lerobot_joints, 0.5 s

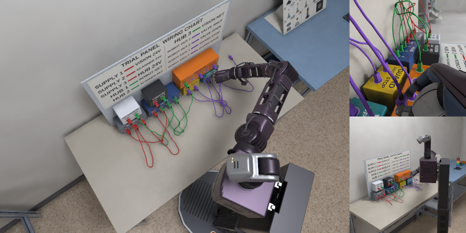R joints 53 101 -109 83 37 39 -17, 322 -555 153, 65 -36 -67, 52 86 4, 3, tips 13 28 104, 13 49 105, 5 38 52, -9 36 47, -18 35 43. Torso joints 800. Base. Camera 202 189 1322, 17 -34 -92, -91 -42 -1
{"j1.pos": 52.5, "j2.pos": 101.1, "j3.pos": -109.0, "j4.pos": 82.8, "j5.pos": 36.9, "j6.pos": 39.5, "j7.pos": -17.5, "grip.pos": 4, "thumb_x.pos": 12.6, "thumb_y.pos": 27.8, "thumb_z.pos": 104.5, "index_x.pos": 13.4, "index_y.pos": 49.4, "index_z.pos": 105.4, "middle_x.pos": 5.4, "middle_y.pos": 37.9, "middle_z.pos": 52.4, "ring_x.pos": -8.8, "ring_y.pos": 35.9, "ring_z.pos": 47.1, "little_x.pos": -18.4, "little_y.pos": 35.4, "little_z.pos": 43.0, "t1.pos": 799.7, "forward.pos": 0.0, "left.pos": 0.0, "turn_left.pos": 0.0}

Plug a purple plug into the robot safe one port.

{"j1.pos": 50.7, "j2.pos": 96.9, "j3.pos": -103.5, "j4.pos": 75.9, "j5.pos": 29.0, "j6.pos": 40.2, "j7.pos": -7.8, "grip.pos": 0, "thumb_x.pos": 13.4, "thumb_y.pos": 39.8, "thumb_z.pos": 100.5, "index_x.pos": 15.4, "index_y.pos": 37.4, "index_z.pos": 100.5, "middle_x.pos": 5.3, "middle_y.pos": 37.3, "middle_z.pos": 53.1, "ring_x.pos": -9.0, "ring_y.pos": 36.1, "ring_z.pos": 47.0, "little_x.pos": -18.1, "little_y.pos": 35.4, "little_z.pos": 43.0, "t1.pos": 799.7, "forward.pos": -0.1, "left.pos": 0.0, "turn_left.pos": 0.0}
